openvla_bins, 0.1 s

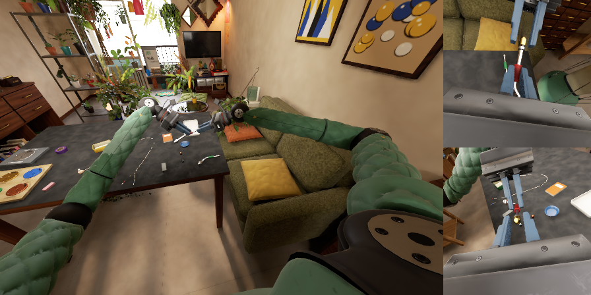R -105 -93 729, -90 31 31, 9 -58 81, 24. L -169 -79 745, 80 53 29, -9 58 -81, 12. Camera 599, 0 -78 -63

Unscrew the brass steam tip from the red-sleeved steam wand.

129 128 129 129 128 128 0 128 128 128 128 128 128 1
